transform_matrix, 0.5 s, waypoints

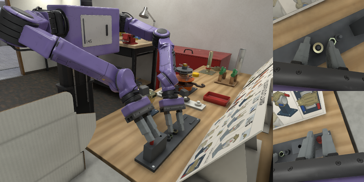R 641 -230 103, 71 -6 -71, -10 -100 0, 20. L 642 -53 37, 46 -33 -82, -58 -81 0, 38. Base. Camera 885 -646 460, -56 73 -39, 79 62 4
right matrix: 0.703 -0.095 0.705 0.641 -0.070 -0.995 -0.065 -0.230 0.708 -0.004 -0.706 0.103; gripper: 0.020
left matrix: 0.669 -0.580 0.465 0.642 -0.477 -0.814 -0.331 -0.053 0.571 0.000 -0.821 0.037; gripper: 0.038
base: 0.000 0.000 0.000

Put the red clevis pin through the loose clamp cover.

right matrix: 0.703 -0.096 0.705 0.641 -0.070 -0.995 -0.065 -0.230 0.708 -0.004 -0.706 0.113; gripper: 0.000
left matrix: 0.669 -0.580 0.465 0.642 -0.476 -0.815 -0.331 -0.052 0.571 0.000 -0.821 0.045; gripper: 0.000
